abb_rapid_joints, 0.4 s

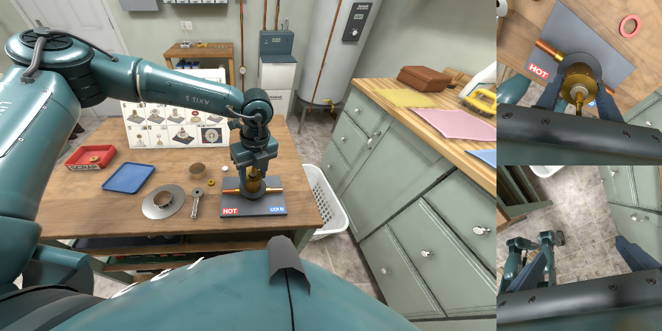R joints 27 103 -7 114 -70 104 -158, 311 -438 256, 0 0 -100, 0 -100 0, 110. L joints 105 22 -109 103 -78 75 111, 420 53 100, -1 1 -100, 58 -82 -1, 51. Torso joints 339. Base. Head 10 46. Camera 109 14 469, 69 12 -72, 17 -99 0
T_ROB_R: MoveAbsJ [27.4,103.1,-6.7,113.9,-70.2,104.1,-157.6], vmax, fine, tool0;
T_ROB_R: g_MoveTo 110.0;
T_ROB_L: MoveAbsJ [105.5,22.1,-109.4,102.6,-77.9,74.7,111.4], vmax, fine, tool0;
T_ROB_L: g_MoveTo 51.3;
Set_torso [339.2];
Set_base [0.0,0.0,0.0];
Set_head [9.7,45.7];

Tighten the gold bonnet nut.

T_ROB_R: MoveAbsJ [27.5,103.0,-6.9,113.9,-70.3,104.1,-157.6], vmax, fine, tool0;
T_ROB_L: MoveAbsJ [102.6,22.8,-106.1,102.2,-80.0,77.3,63.0], vmax, fine, tool0;
T_ROB_L: g_MoveTo 41.8;
Set_base [0.1,-0.1,0.0];
